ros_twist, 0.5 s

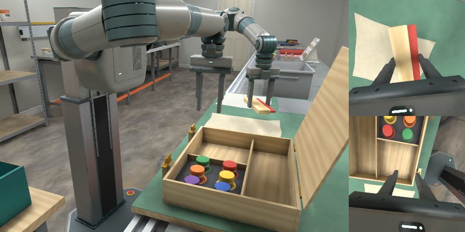R 504 -66 177, 0 -1 -100, -98 -18 0, 55. L 584 319 96, 0 0 -100, 82 57 0, 72. Base. Camera 809 -829 447, -46 82 -35, 87 50 1

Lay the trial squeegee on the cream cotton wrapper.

right_twist: {linear: {x: 0.000, y: 0.000, z: 0.000}, angular: {x: 0.00, y: 0.00, z: 0.00}}
right_gripper: {position: 0.055}
left_twist: {linear: {x: -0.066, y: -0.088, z: -0.040}, angular: {x: 0.00, y: 0.01, z: -0.63}}
left_gripper: {position: 0.066}
cmd_vel: {linear: {x: 0.000, y: 0.000}, angular: {z: 0.000}}
